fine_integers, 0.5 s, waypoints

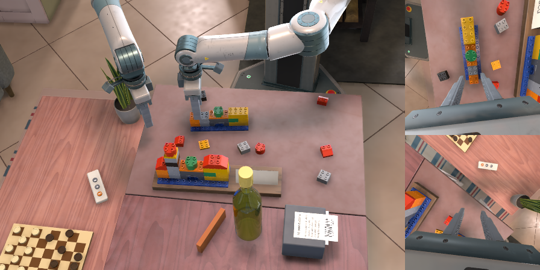R 689 -293 82, 0 0 -100, -74 -67 0, 50. L 606 -145 75, 0 0 -100, 94 34 0, 50. Base. Camera 1542 347 1323, -54 -28 -80, -35 93 -10
68861,-29282,8227,-28712,12686,-17,4981,60609,-14534,7502,18040,25691,25,4981,0,0,0

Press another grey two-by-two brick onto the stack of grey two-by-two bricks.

68033,-16896,7849,-28736,12709,-17,4981,52320,580,9017,11209,29390,42,4980,-1,-1,-4
